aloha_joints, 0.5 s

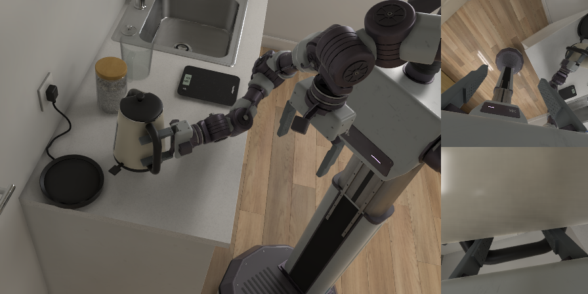R joints -22 41 -16 115 35 -13 120, 492 -390 169, 98 -16 -7, -7 2 -100, 86. L joints 161 4 -123 105 -40 62 -162, 378 -3 522, 0 0 -100, 0 -100 0, 104. Torso joints 918. Camera 926 300 1163, -48 -45 -75, -80 59 16
[2.815, 0.073, -2.149, 1.838, -0.700, 1.074, -2.820, 1.00, -0.385, 0.711, -0.275, 2.008, 0.618, -0.233, 2.097, 0.82, 0.918]

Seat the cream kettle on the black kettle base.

[2.816, 0.078, -2.148, 1.846, -0.700, 1.071, -2.817, 1.00, -0.243, 0.945, -0.288, 1.764, 0.305, 0.064, 2.388, 1.00, 0.919]
